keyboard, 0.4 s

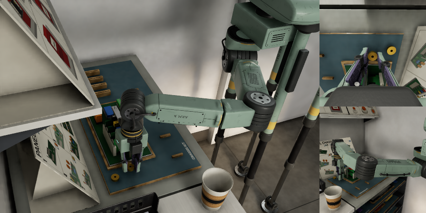R -23 882 755, 0 100 0, -91 0 -41, 23. Base. Camera 932, 5 64 76, 100 -8 0

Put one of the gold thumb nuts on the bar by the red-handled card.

> r77 w6 q7 x22
